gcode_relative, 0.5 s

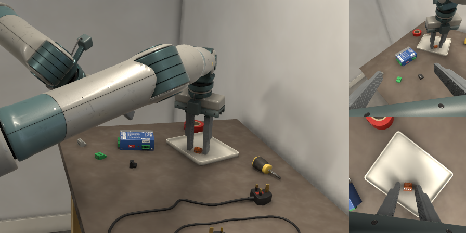R 780 -417 22, 14 0 -99, 0 -100 0, 37. L 531 -268 177, 80 4 -60, 5 -100 0, 128. Camera -452 -926 612, 84 40 -35, 45 -89 7

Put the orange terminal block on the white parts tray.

T1 G91 G1 X-14.1 Y3.4 Z74.3 A-0.2 B0.0 C0.0 S37.3
